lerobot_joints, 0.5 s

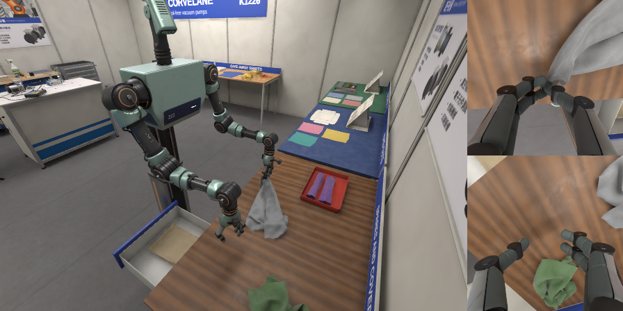R joints 15 -8 83 -8 -97 -64, 501 -183 963, 0 0 -100, 43 91 0, 49, tips 0 -34 145, 12 33 147, -12 32 147. L joints 0 17 90 22 -89 87, 423 319 915, 2 -8 -100, -5 -100 8, 0, tips 0 6 144, 12 -6 146, -12 -5 145. Torso joints 934. Base. Camera 825 -624 1716, -47 69 -55, 83 56 -2
{"right_j1.pos": 15.0, "right_j2.pos": -7.9, "right_j3.pos": 82.6, "right_j4.pos": -7.6, "right_j5.pos": -97.5, "right_j6.pos": -63.8, "right_grip.pos": 39, "right_thumb_x.pos": 0.0, "right_thumb_y.pos": -33.9, "right_thumb_z.pos": 145.3, "right_index_x.pos": 11.5, "right_index_y.pos": 32.8, "right_index_z.pos": 146.8, "right_middle_x.pos": -11.5, "right_middle_y.pos": 32.5, "right_middle_z.pos": 146.7, "left_j1.pos": 0.1, "left_j2.pos": 16.7, "left_j3.pos": 90.1, "left_j4.pos": 21.5, "left_j5.pos": -89.1, "left_j6.pos": 87.1, "left_grip.pos": 0, "left_thumb_x.pos": 0.0, "left_thumb_y.pos": 5.9, "left_thumb_z.pos": 144.3, "left_index_x.pos": 11.5, "left_index_y.pos": -6.2, "left_index_z.pos": 145.7, "left_middle_x.pos": -11.5, "left_middle_y.pos": -4.5, "left_middle_z.pos": 144.8, "t1.pos": 934.4, "forward.pos": 0.0, "left.pos": 0.0, "turn_left.pos": 0.0}

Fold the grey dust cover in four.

{"right_j1.pos": 15.0, "right_j2.pos": -7.9, "right_j3.pos": 82.6, "right_j4.pos": -7.6, "right_j5.pos": -97.5, "right_j6.pos": -63.8, "right_grip.pos": 40, "right_thumb_x.pos": 0.0, "right_thumb_y.pos": -34.2, "right_thumb_z.pos": 145.4, "right_index_x.pos": 11.5, "right_index_y.pos": 33.1, "right_index_z.pos": 146.9, "right_middle_x.pos": -11.5, "right_middle_y.pos": 32.8, "right_middle_z.pos": 146.8, "left_j1.pos": -1.6, "left_j2.pos": 20.6, "left_j3.pos": 90.7, "left_j4.pos": 25.4, "left_j5.pos": -87.9, "left_j6.pos": 87.2, "left_grip.pos": 0, "left_thumb_x.pos": 0.0, "left_thumb_y.pos": -16.8, "left_thumb_z.pos": 130.4, "left_index_x.pos": 11.5, "left_index_y.pos": 12.1, "left_index_z.pos": 135.7, "left_middle_x.pos": -11.5, "left_middle_y.pos": 10.1, "left_middle_z.pos": 137.0, "t1.pos": 934.4, "forward.pos": 0.1, "left.pos": -0.2, "turn_left.pos": 0.0}
